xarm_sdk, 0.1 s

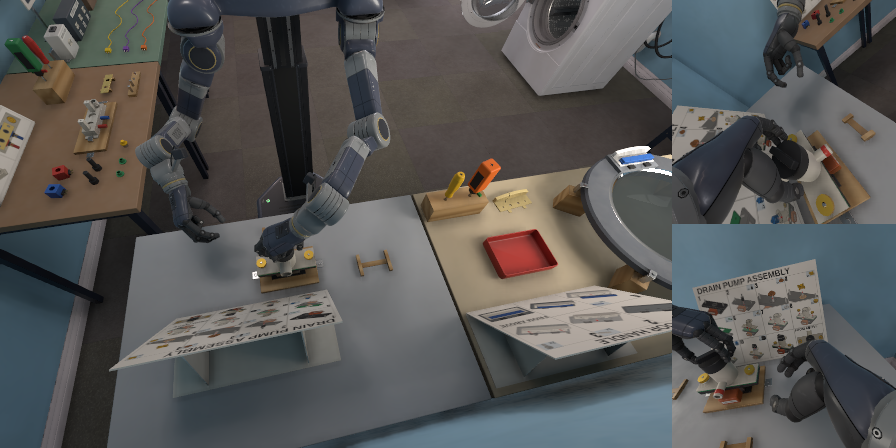R 487 -258 151, 27 68 -68, 93 -38 -1, 35, tips 14 22 124, 24 71 125, 6 72 125, -10 40 66, -21 39 59. L 583 -93 148, 1 0 -100, 7 100 0, 68, tips 16 -5 125, 23 -88 126, 6 -88 125, -10 -40 66, -22 -39 59. Base. Camera 940 -49 863, -49 13 -86, 21 98 3
right.set_servo_cartesian([487.2, -258.0, 150.7, -179.4, -46.8, 67.5])
right.set_gripper_position(309)
right.move_thumb(14.4, 21.7, 124.0)
right.move_index(23.7, 71.3, 125.0)
right.move_middle(6.2, 71.9, 125.1)
right.move_ring(-9.7, 40.3, 65.8)
right.move_little(-21.4, 39.4, 59.2)
left.set_servo_cartesian([583.1, -92.9, 148.2, 180.0, 0.3, 175.9])
left.set_gripper_position(606)
left.move_thumb(15.5, -5.0, 124.5)
left.move_index(23.5, -88.5, 125.6)
left.move_middle(6.0, -88.4, 125.3)
left.move_ring(-9.5, -40.4, 65.8)
left.move_little(-21.5, -39.1, 59.4)
base.move(0.0, 0.0, 0.0)

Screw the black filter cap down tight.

right.set_servo_cartesian([487.2, -258.0, 150.7, -179.5, -46.8, 67.5])
right.set_gripper_position(313)
right.move_thumb(14.5, 22.0, 123.9)
right.move_index(23.6, 72.1, 125.7)
right.move_middle(6.0, 72.7, 125.1)
right.move_ring(-9.8, 41.0, 65.8)
right.move_little(-21.2, 39.3, 58.6)
left.set_servo_cartesian([581.7, -92.3, 157.4, 179.9, 0.3, 174.9])
left.set_gripper_position(608)
left.move_thumb(15.6, -4.9, 124.5)
left.move_index(23.8, -88.7, 125.6)
left.move_middle(5.6, -88.8, 125.3)
left.move_ring(-9.5, -40.4, 65.9)
left.move_little(-21.5, -39.4, 59.2)
base.move(0.1, -0.1, 0.0)
